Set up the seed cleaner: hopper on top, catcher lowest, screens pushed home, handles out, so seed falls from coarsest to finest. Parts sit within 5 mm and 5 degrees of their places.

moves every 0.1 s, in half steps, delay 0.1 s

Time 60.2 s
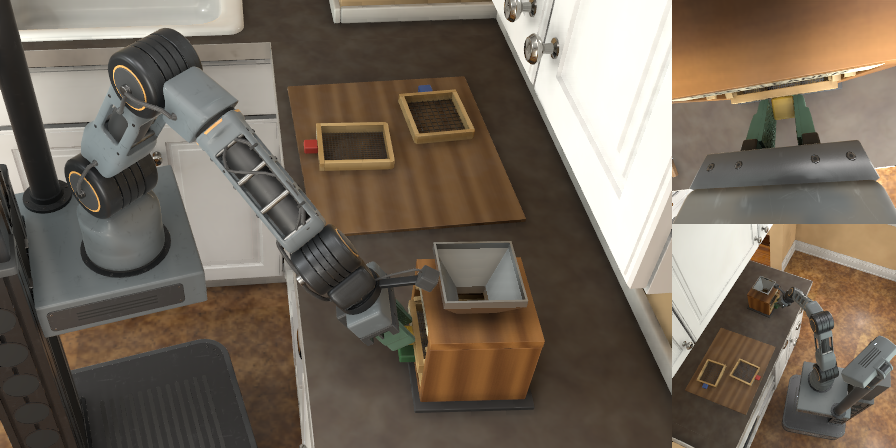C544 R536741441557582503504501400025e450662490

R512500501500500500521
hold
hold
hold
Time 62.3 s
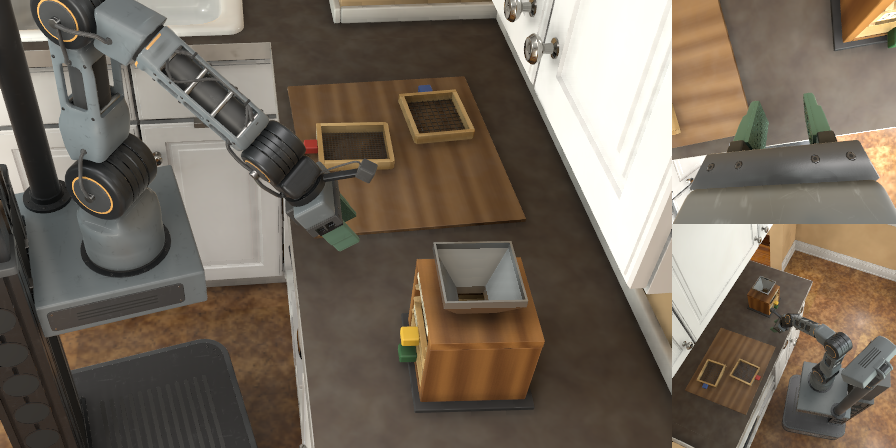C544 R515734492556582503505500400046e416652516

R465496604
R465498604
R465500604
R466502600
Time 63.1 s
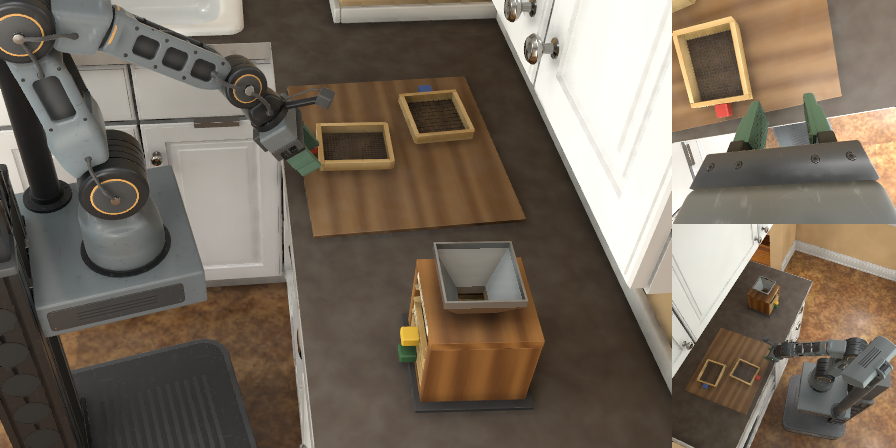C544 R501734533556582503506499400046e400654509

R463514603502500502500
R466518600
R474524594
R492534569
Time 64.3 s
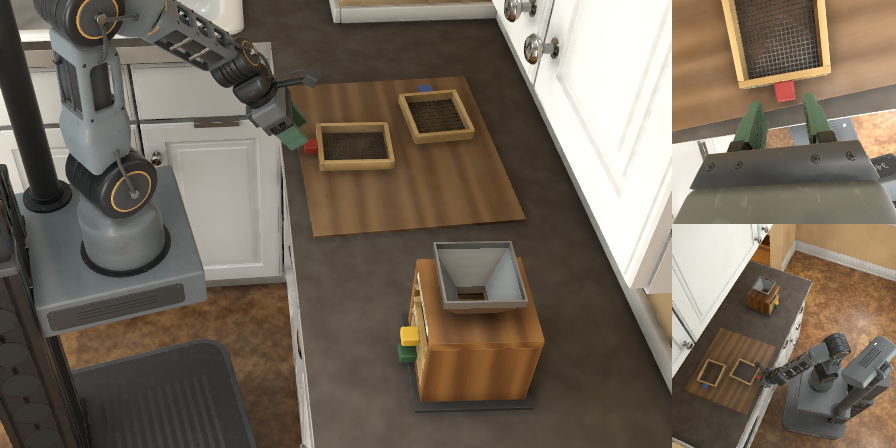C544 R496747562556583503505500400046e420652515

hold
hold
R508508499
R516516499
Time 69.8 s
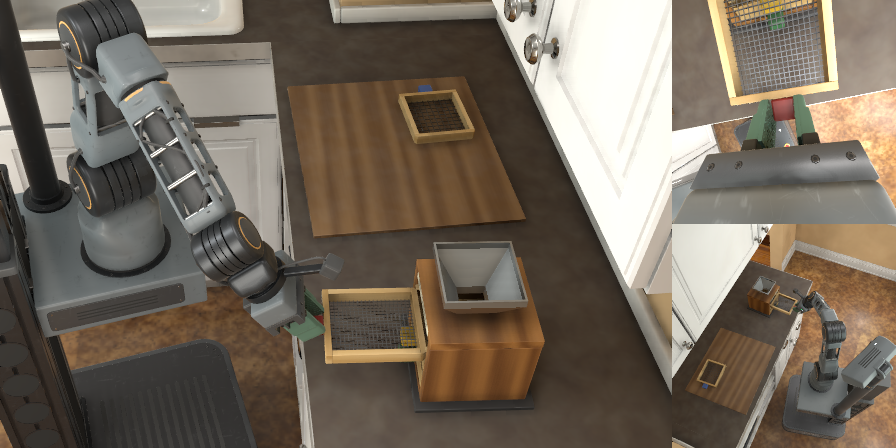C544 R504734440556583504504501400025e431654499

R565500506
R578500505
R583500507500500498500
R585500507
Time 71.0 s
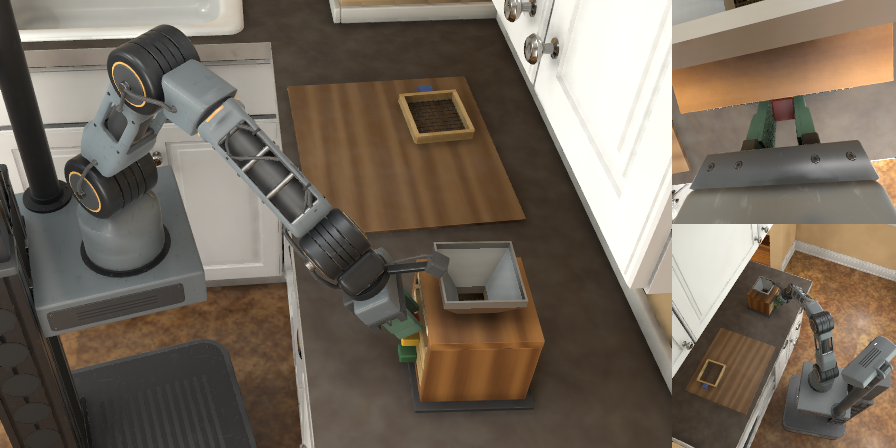C544 R538734441556583503504501400025e449662491

hold
hold
hold
hold
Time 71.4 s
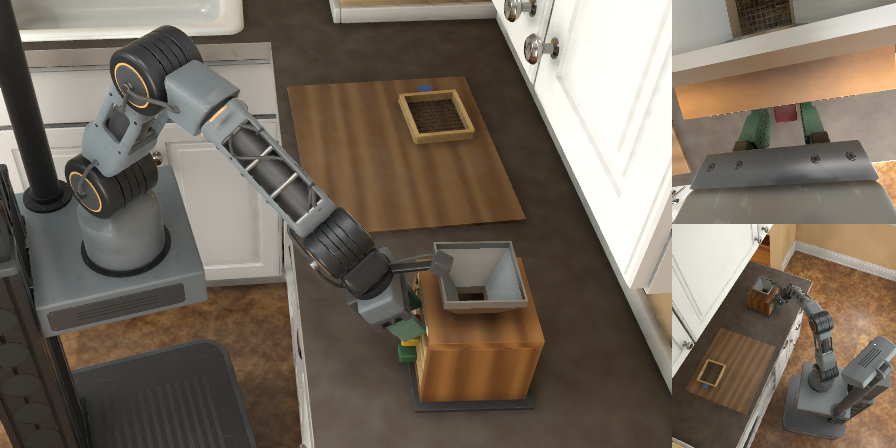C544 R539734442556583503504501400046e450662491

hold
hold
hold
R482496499
R464492502
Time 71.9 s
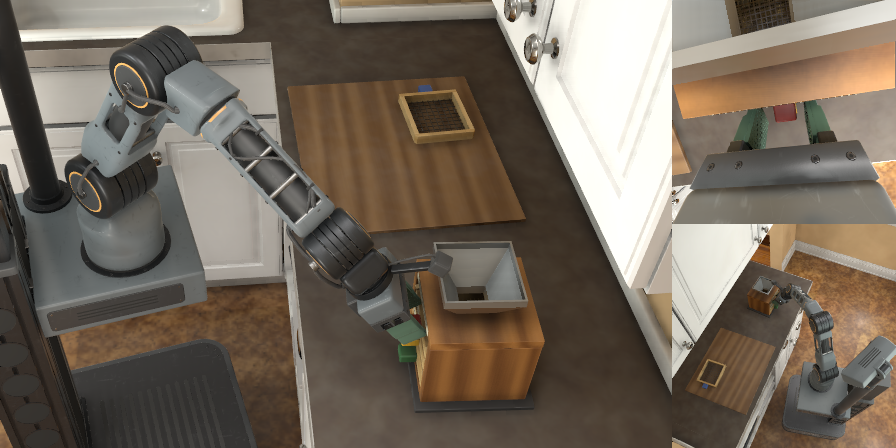C544 R538734441556583503504501400046e450662491

R457486521500498500500
R461484545500498500486
R471484572500498500500
R484484593500498500500
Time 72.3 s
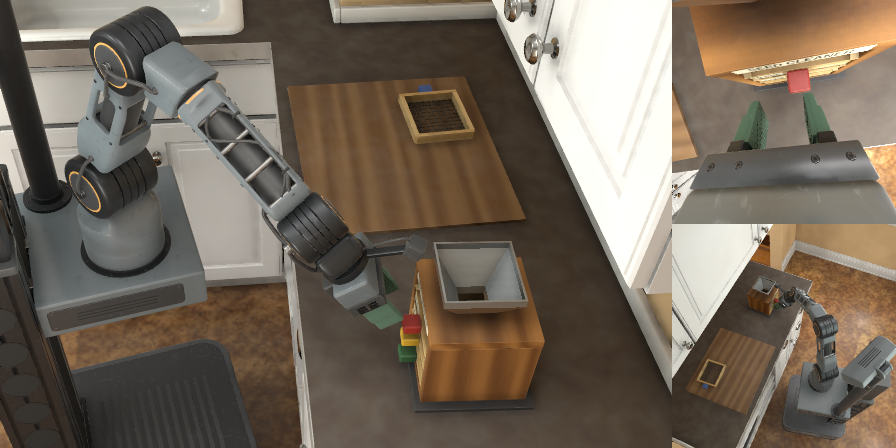C544 R530731448556583504504501400046e443658496

R497488602500496500500
R505494604
R513498603
R521502603500498500500
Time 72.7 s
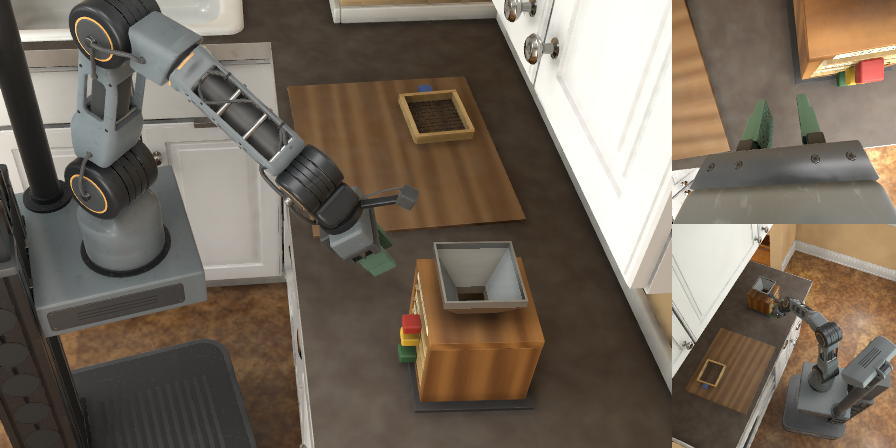C544 R530729473556583504506501400032e434653508

R527504601500496500500
R529506600
R533506600502496500500
R535508600
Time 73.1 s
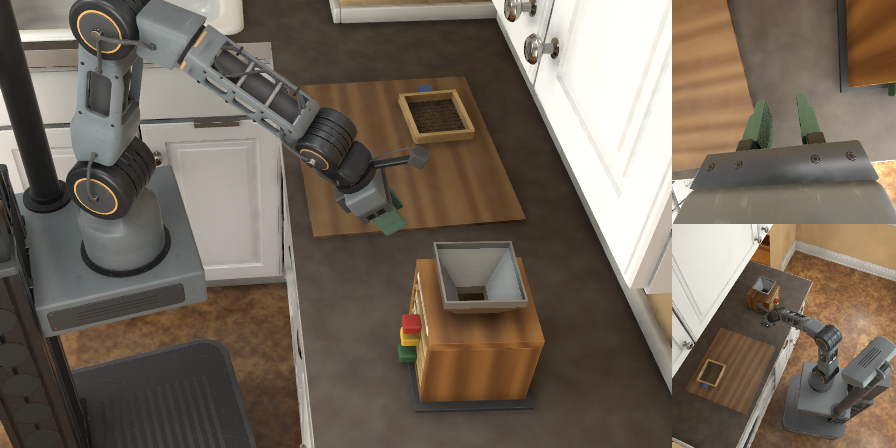C544 R536730492556583505508500400032e433653511

R536508598500496500500
R536508596
R538508598502496500500
R538508598502496500500
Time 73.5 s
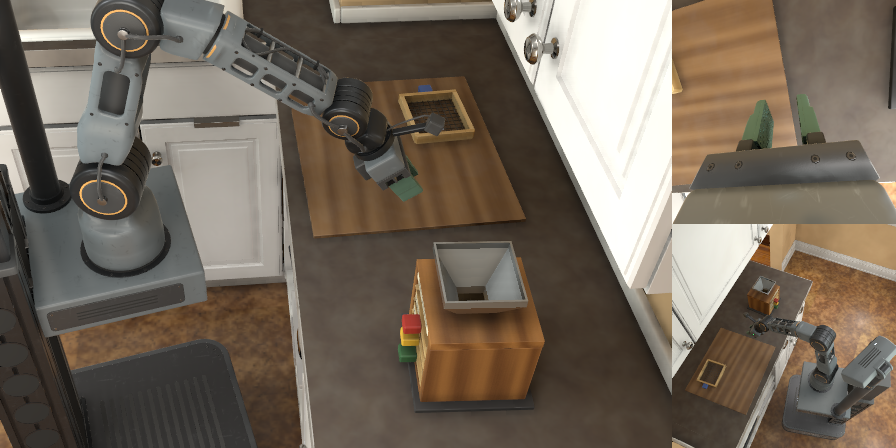C544 R546732516555583506511500401032e441655515

R538510596
R538512598500496498500
R536514598
R536512596
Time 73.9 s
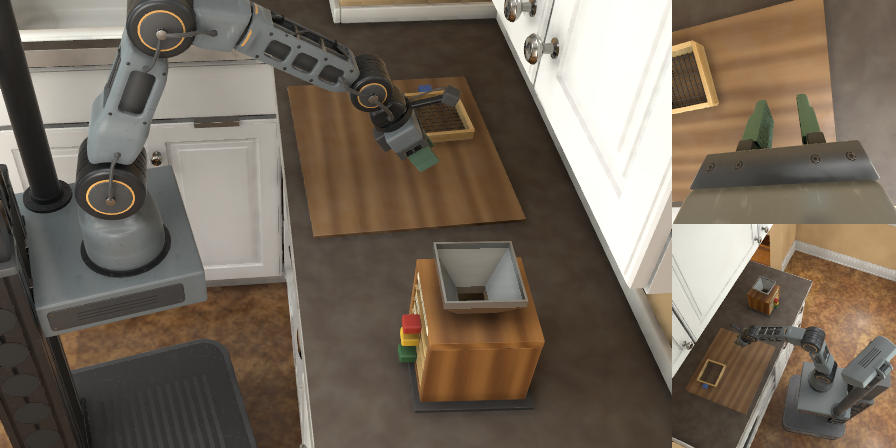C544 R553735535556583507513500401032e448657519

R536512596502498500500
R536514598502496500500
R534516598500496500500
R534518594
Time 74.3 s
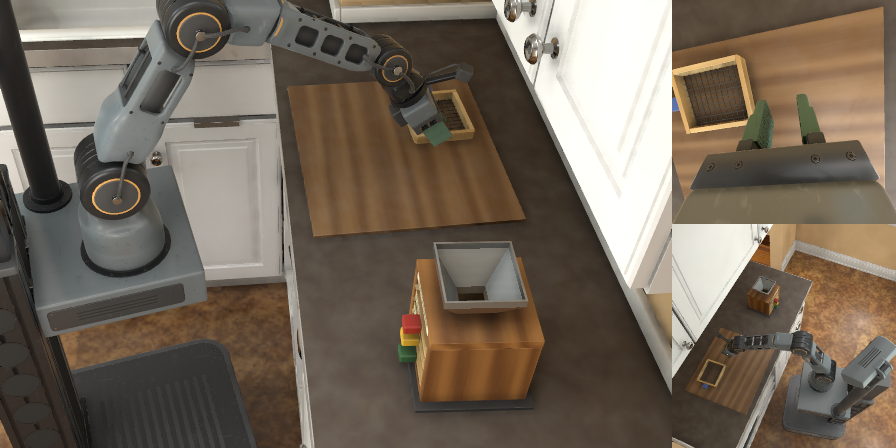C544 R562738559555583508515500401032e460665529

R531524580500498500500
R526532560
R516534533
R509528509
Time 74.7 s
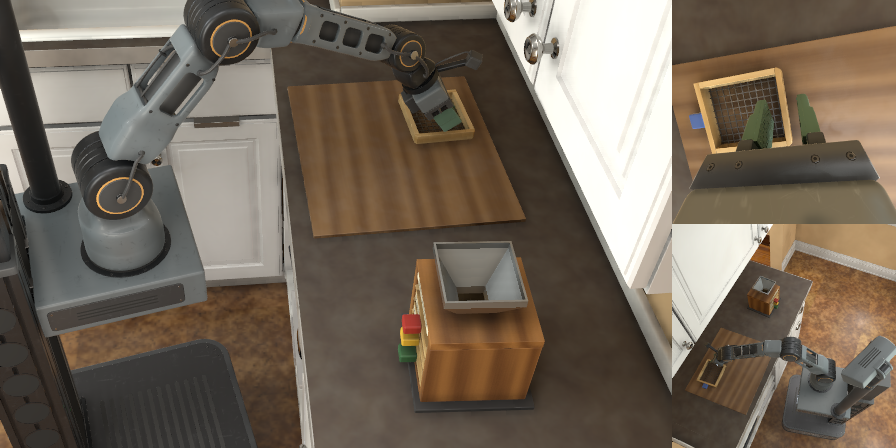C544 R568745572555583508516500401032e468672536

R504516500
hold
hold
R500500498
hold
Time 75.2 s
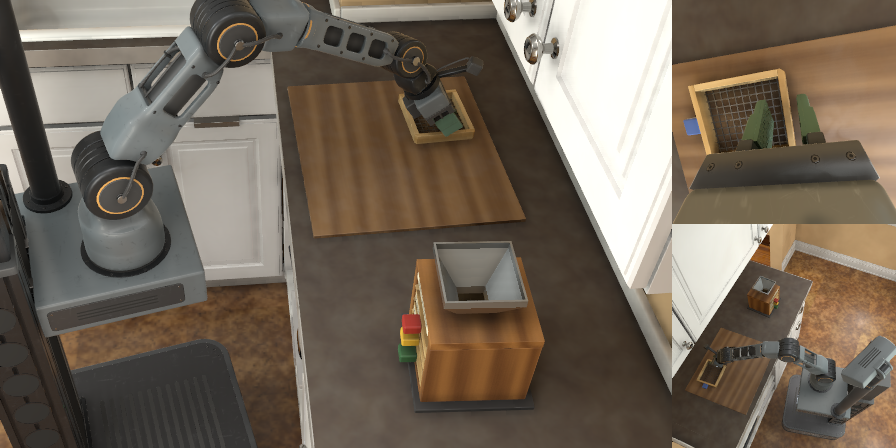C544 R569747572555583509516500401032e469673537

hold
hold
R502512500
R506524498500498500500
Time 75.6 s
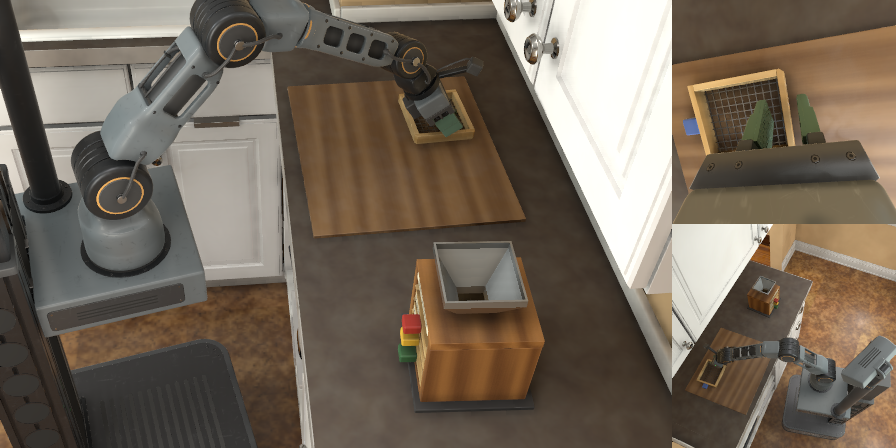C544 R569748572555583509516500401032e469673537

R506528498
R502522500500500500468
R500512502
hold
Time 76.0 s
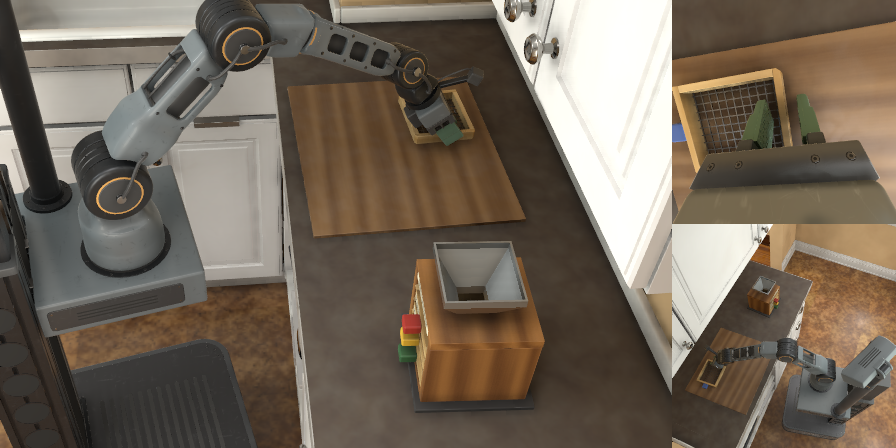C544 R570753572555583509516500401032e471675537

hold
hold
hold
hold
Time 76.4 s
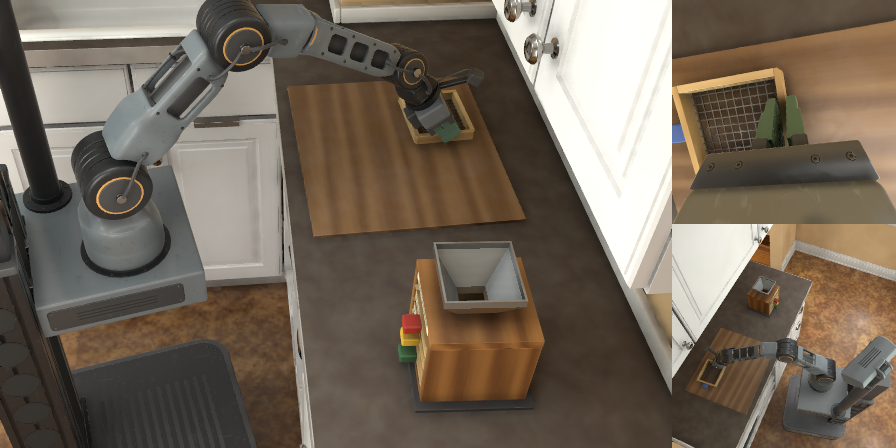C544 R570753572555583509516500401009e471675537

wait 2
R498490498500498500500
R496478494500494500500
R489472479500486500500
R477474461502476500500
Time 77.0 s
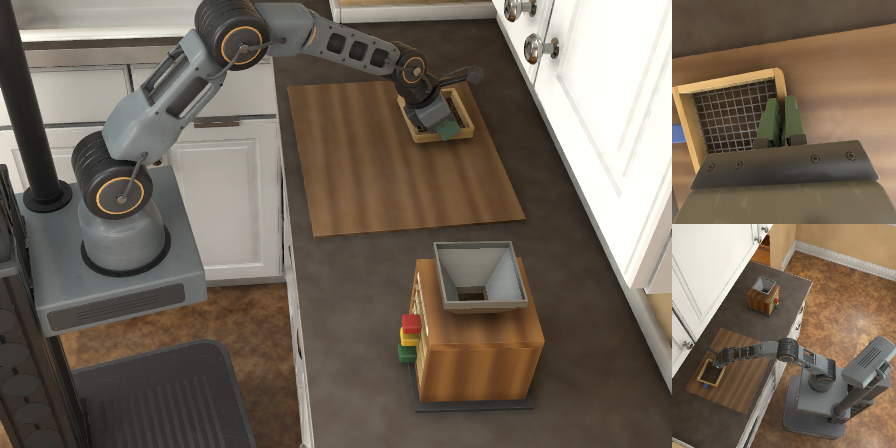C544 R569750571555583510518499402008e470674537

R468482444500472500500
R462490436500474500500
R460494432500474500500
R460496432500474500500
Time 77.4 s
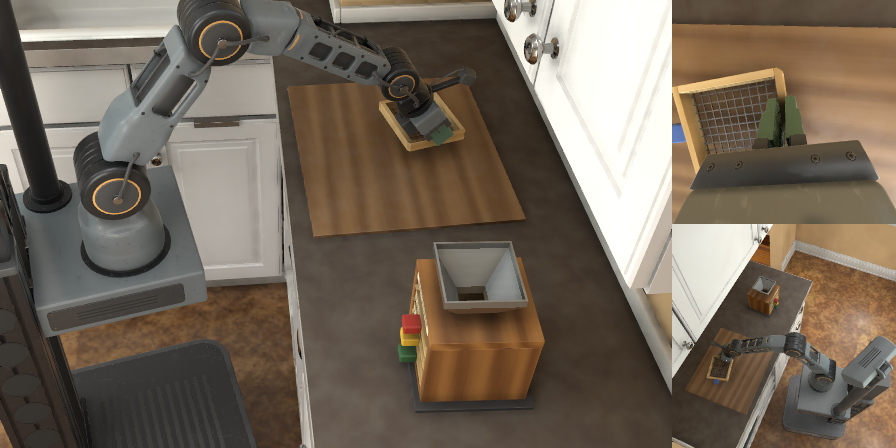C544 R563746561552583521537500407008e464667529

R457498431498474500500
R455500427498472500500
R451502423500470502500
R449506421500466502500
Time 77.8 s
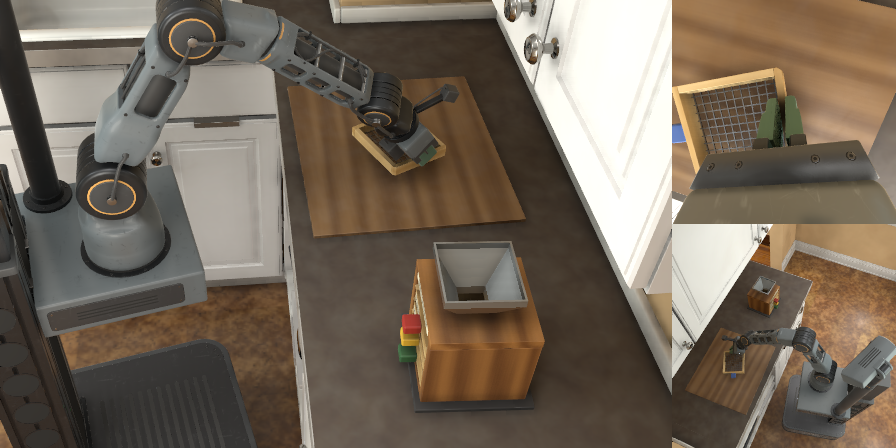C544 R553746546548583531554500416008e456661520

R449510421498466500500
R453514429498468500500
R467518452500474500500
R482522475500480500500
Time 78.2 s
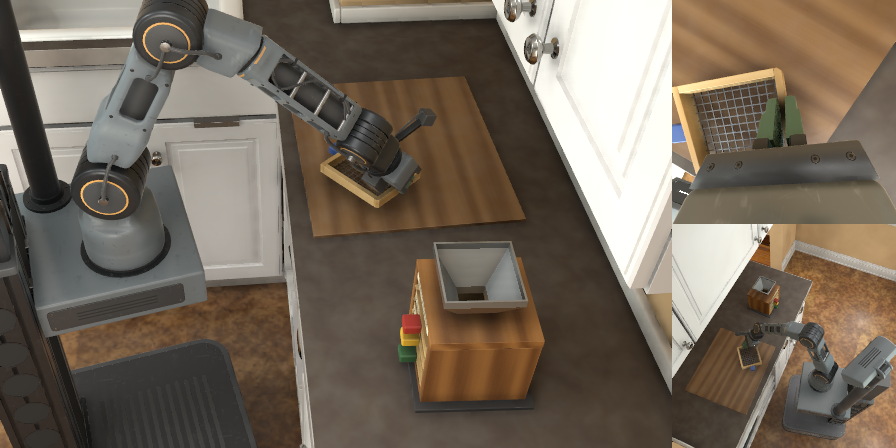C544 R542747529539582541573500432008e452659513

R493522492
R498518498498496502500
R500512500
R500508500500500500524
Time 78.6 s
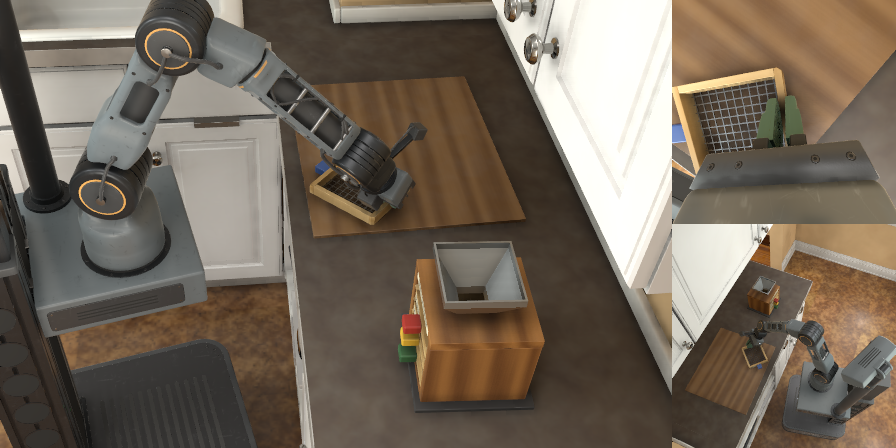C544 R539752526535583544579500439008e454660511

hold
hold
hold
hold
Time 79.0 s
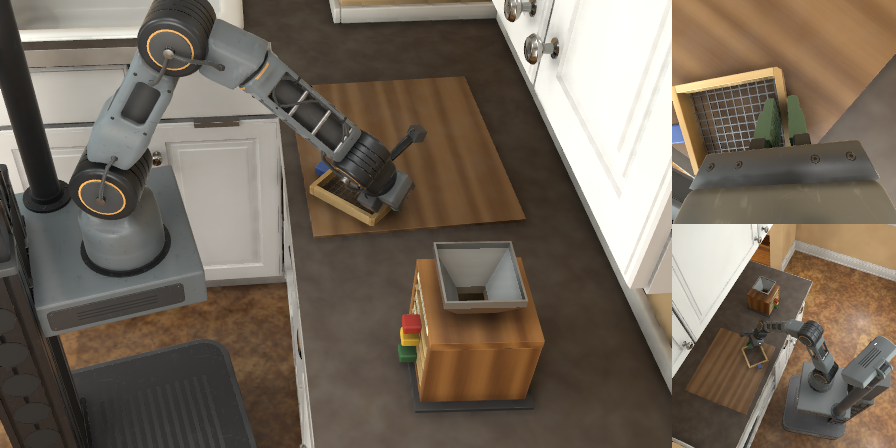C544 R539752526535582545579500439017e454660511

hold
hold
hold
R500486502
R500468502
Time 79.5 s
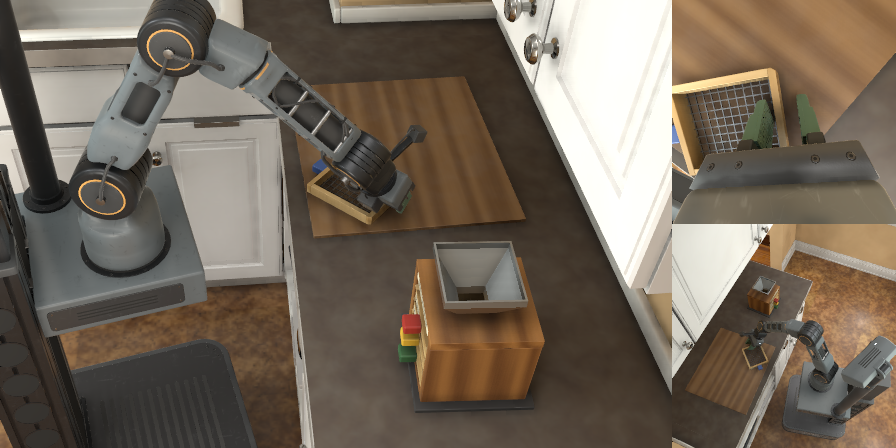C544 R539752526535583544579500439032e454660511

R498460502500510500500
R496462504500520500500
R489464511500528500500
R481466517500536500514
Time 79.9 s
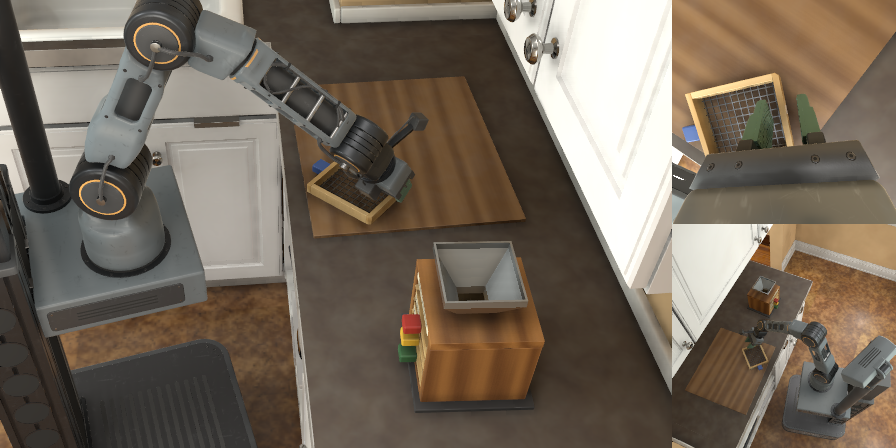C544 R539744527539583541572500431032e446656513

R473468524500538500500
R470474528502538500500
R468478528502538500500
R466482526500536500500
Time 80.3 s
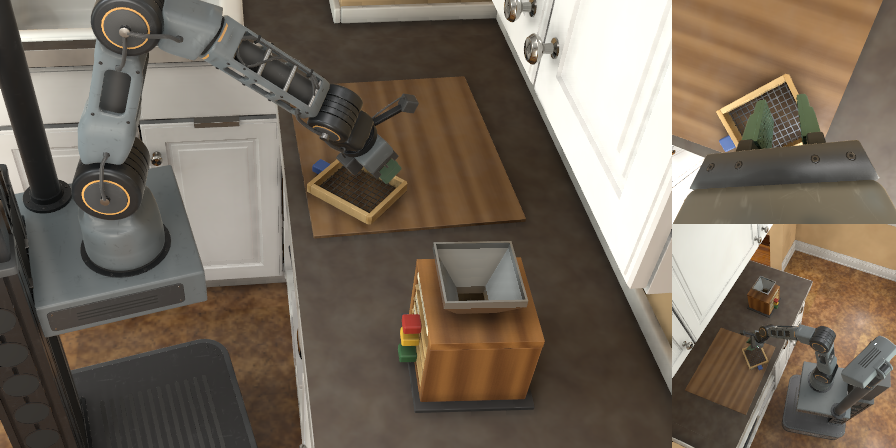C544 R534738531548583530553500415035e436654515

R465484522500534500500
R469488520502532502500
R469490518502530502500
R469494518502528500500
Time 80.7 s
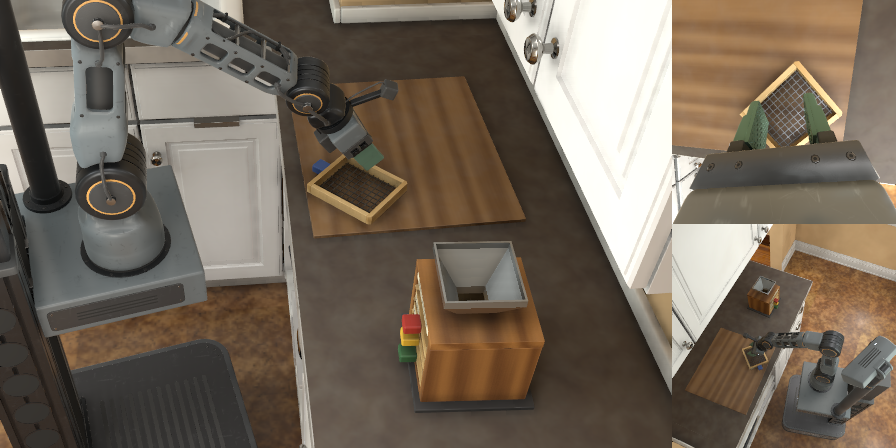C544 R526735537554583517530500405046e426652516

R467496518502528500500
R467498518500528502500
R463500520500532502500
R461502523502536502500
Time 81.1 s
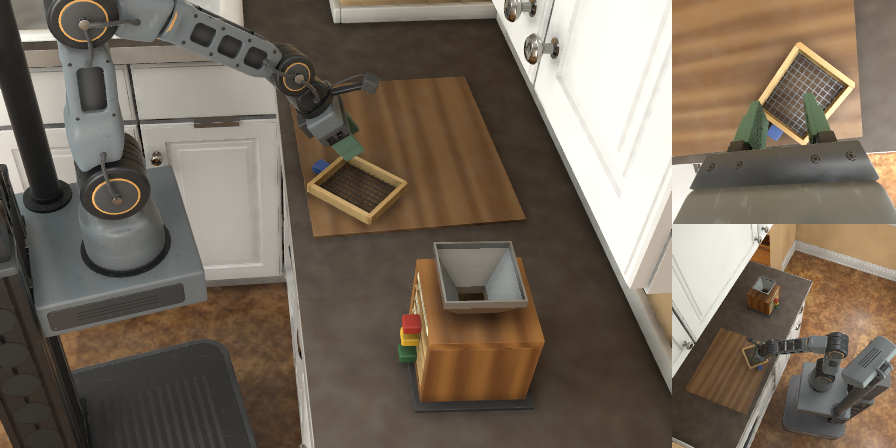C544 R519734541556583505509500400046e420652515

R461506525502538500500
R461508525500538500500
R460510527500538500500
R460512527502538500500
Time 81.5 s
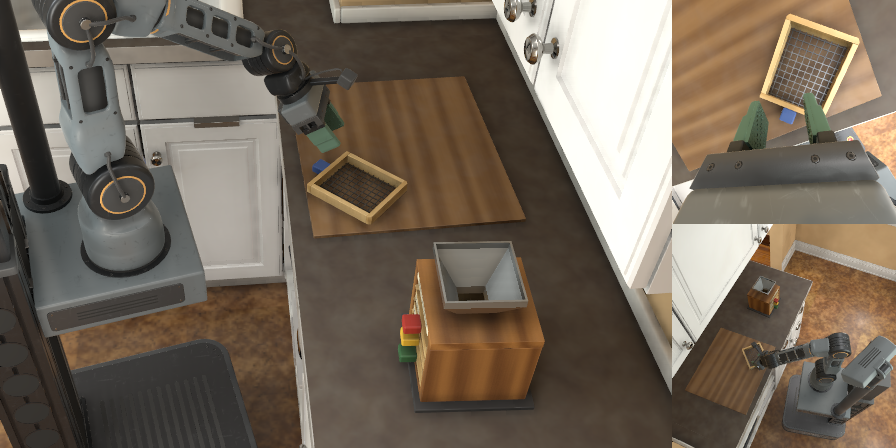C544 R511735546555583490482500402046e419652514

R462516527502538502500
R465518524502538502500
R477522516500536502500
R488524505500532502500
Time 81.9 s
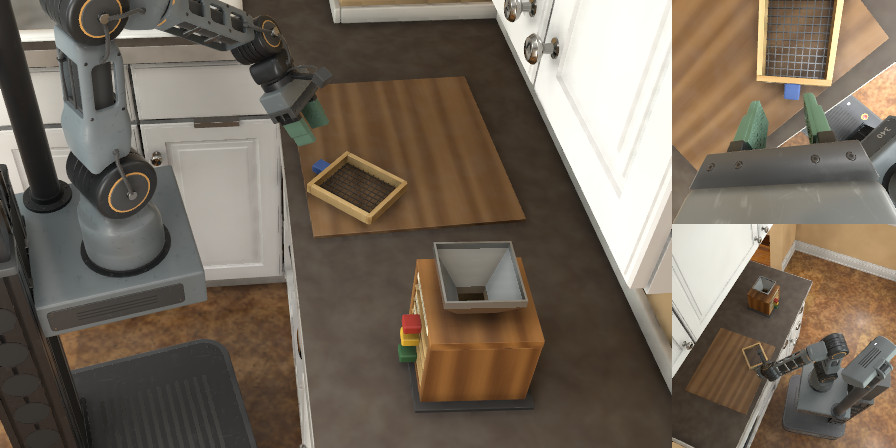C544 R502738552550583475455500411046e422652517

R500526498502522500500
R507526492500512500500
R513528489500506500500
R513526491
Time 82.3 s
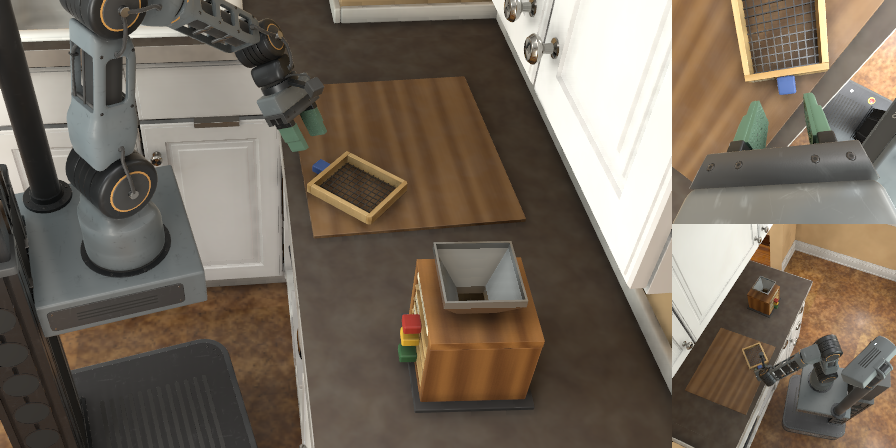C544 R502743552545583466440500420046e428653522

R508516493
hold
hold
R502500500
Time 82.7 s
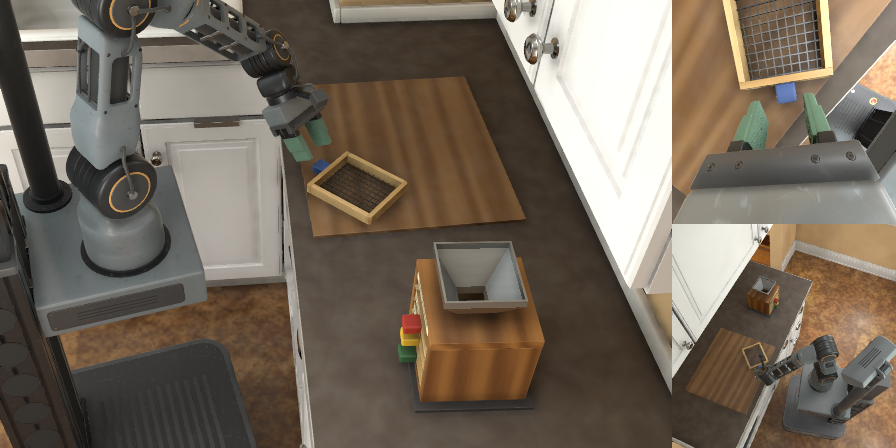C544 R503747551544583466439500421046e430653524

hold
hold
hold
R505512492
R511526485500502500500
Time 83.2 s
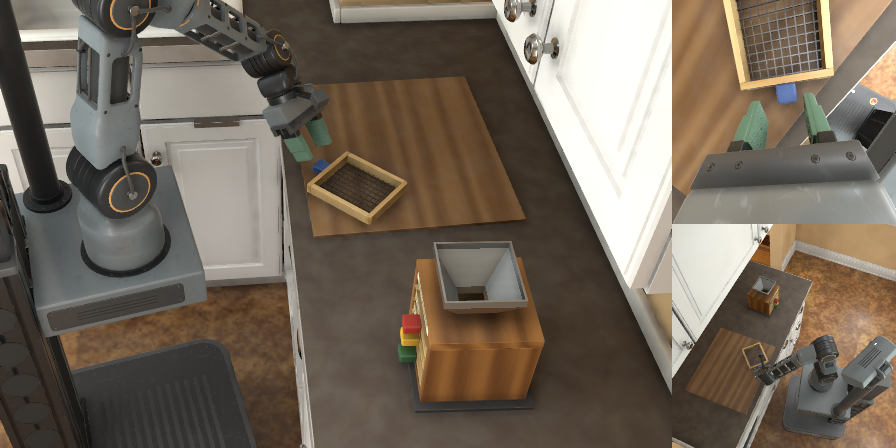C544 R504747550544583466439500421046e431653524

R511528487
R509522491500500500460
R506512496500500500460
R504504498500500500460
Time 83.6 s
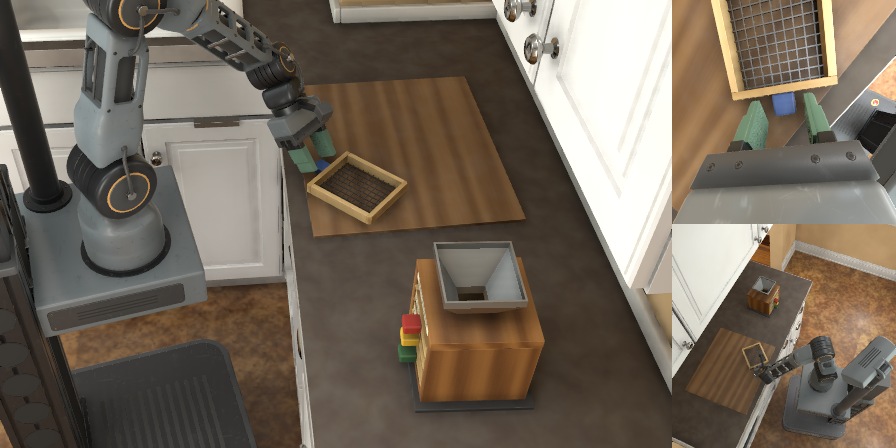C544 R506753548544583466438500421046e434654526

hold
R500500500500500500462
hold
hold
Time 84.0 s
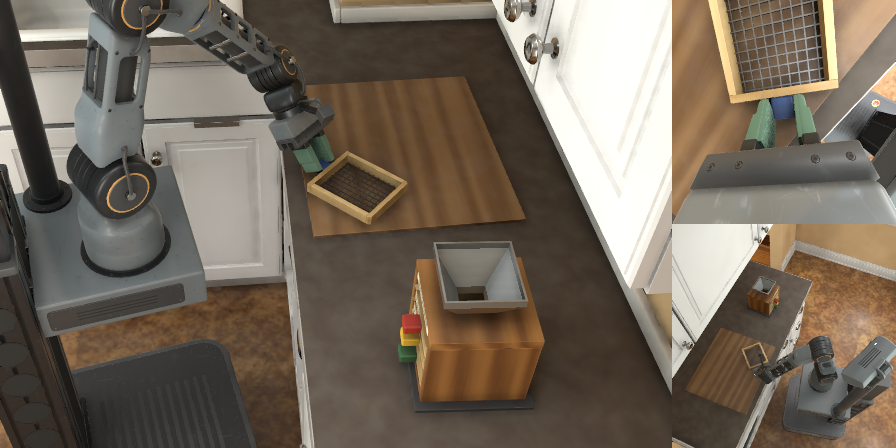C544 R506753548544583466438500421025e434654526

hold
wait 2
R500482498500498500500
R499464492500494500500
R498450468500488500500
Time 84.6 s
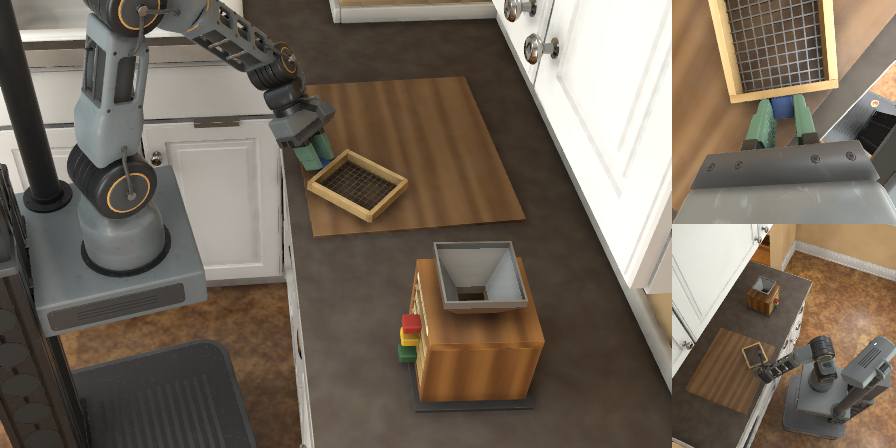C544 R506750547544583466439500421025e433654525

R496448440500482500500
R497452418500480500500
R496460406498482498500
R494466400498484498500
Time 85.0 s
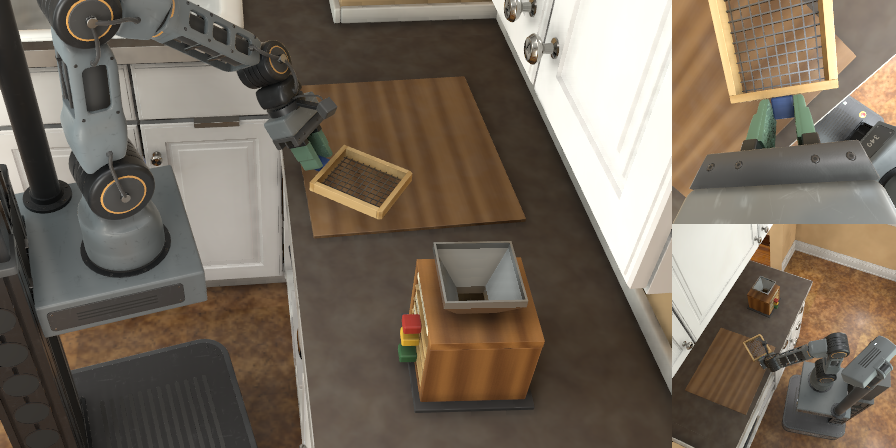C544 R505740534548584473450501413025e420652515

R494468400498484500500
R494470402498486500500
R494472404498486500500
R492474410498488498500
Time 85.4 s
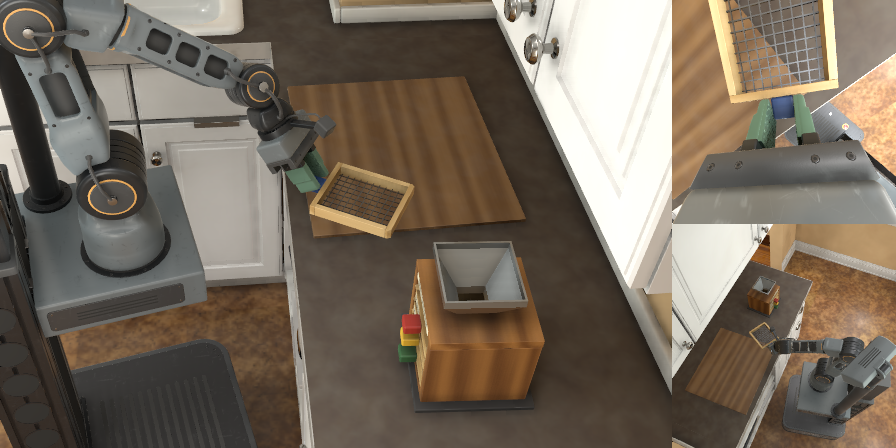C544 R503733510551584480463501407025e401654513

R491478418498490498500
R489482423498490500500
R489484423498490500500
R489484423498490500500
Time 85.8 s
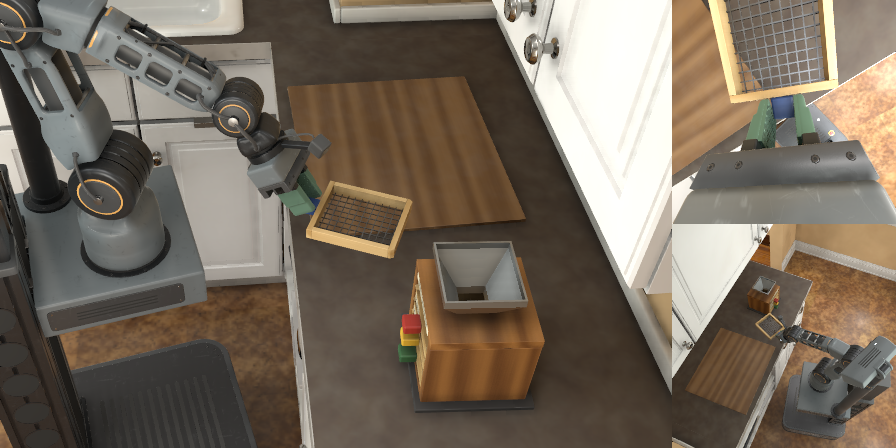C544 R501729495553583484469501405025e397655518

R487484421498490500500
R484484415498488500500
R482484407498486500500
R484488403498484502500
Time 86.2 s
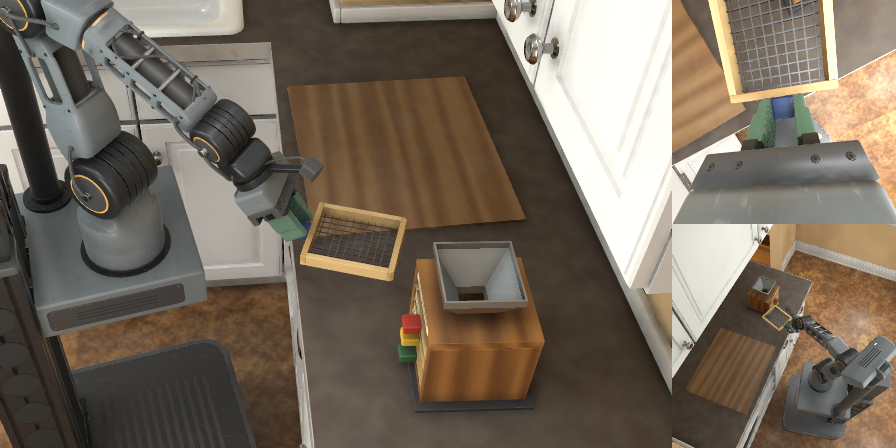C544 R497725474555583489479501402025e404654526

R485492399498484502500
R487496397498482500500
R489500398500482500500
R496504404500482500500
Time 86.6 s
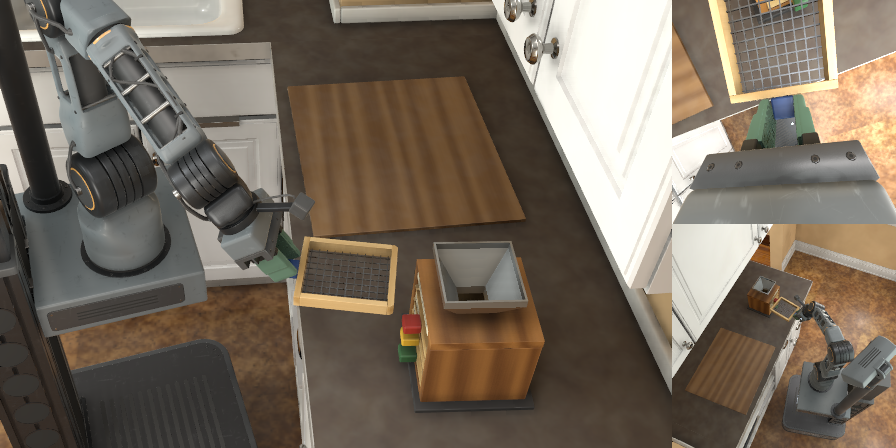C544 R494724455555583496491501400025e414652521

R503506420498484500500
R509506447498486500500
R512504473500488500500
hold
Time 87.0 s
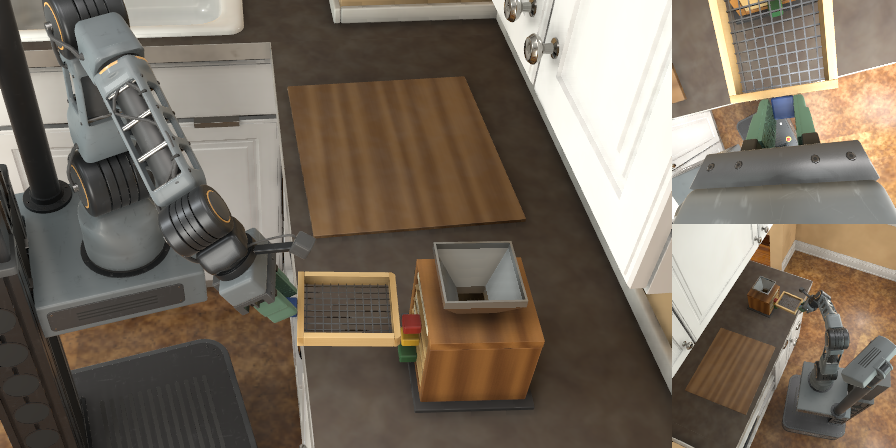C544 R494725440555583503503501400025e424652507

R504500498
hold
hold
hold
R514506503
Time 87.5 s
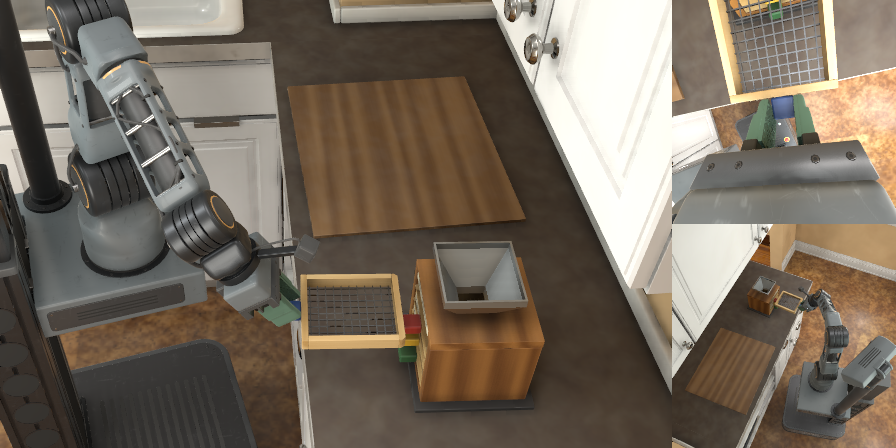C544 R495725439555583503504501400025e426653505

R530510502500498498500
R538508502
R536504502
R534500502
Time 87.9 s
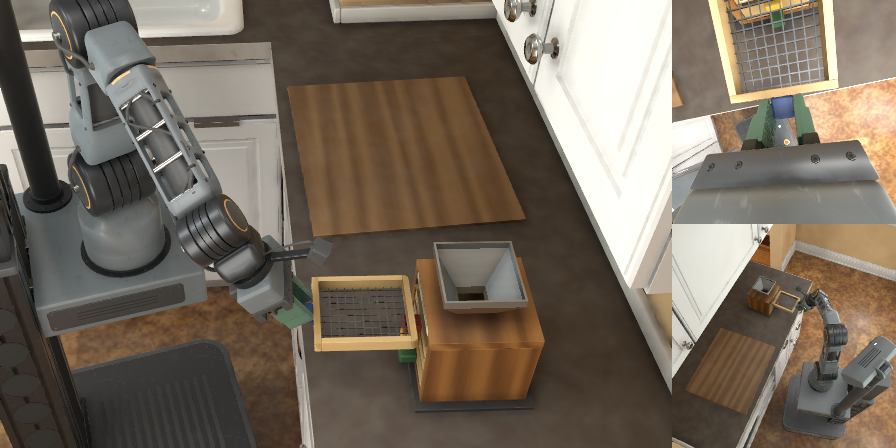C544 R501727439556583504505501400025e429653502

R534500502
R548498503
R567498506
R578500505
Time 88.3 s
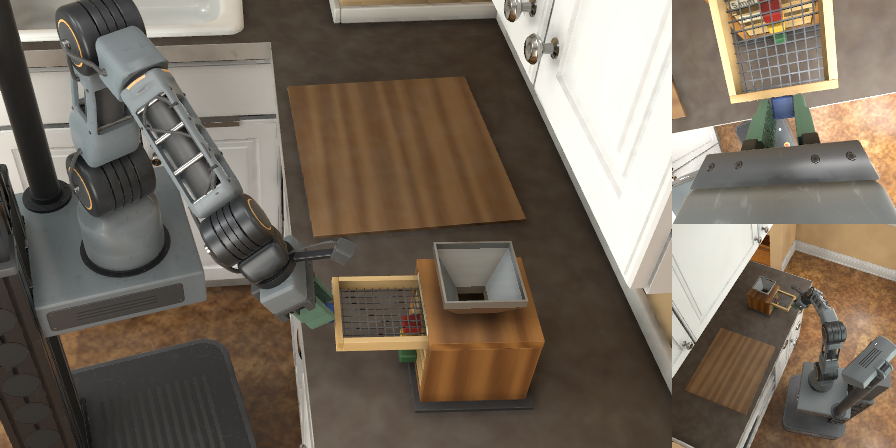C544 R508727440555583504505501400025e432654500

R582500505
R585500507
R581500507
R567500506
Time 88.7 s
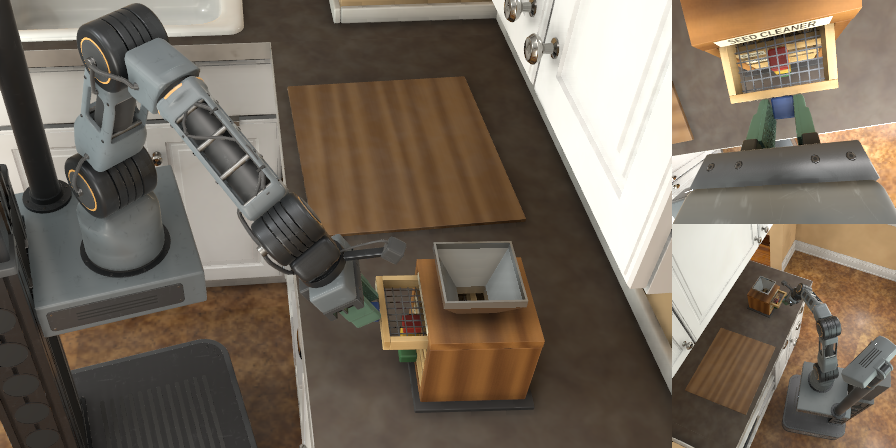C544 R527727441555583504505501400025e442658494

R550500505
R536500504
R528500502
R518500501
